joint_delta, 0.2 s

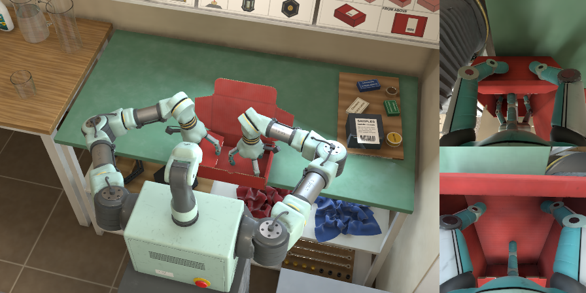R joints 82 24 -89 99 -131 107 70, 484 -76 17, -1 1 -100, -88 48 1, 103, tips 0 -58 147, 53 29 146, -51 30 146. L joints 73 35 -70 108 -130 106 67, 477 93 57, 2 -28 -96, 86 49 -12, 63, tips 0 40 145, 25 -2 140, -45 -29 147. Torso joints 267. Base. Camera -618 -270 1553, 59 16 -79, 25 -97 -1

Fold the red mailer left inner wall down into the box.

R490501497498497492498503t500501500i504500500m497499500 L501499504500506498496486t500496500i497489503m523517495 B500500500
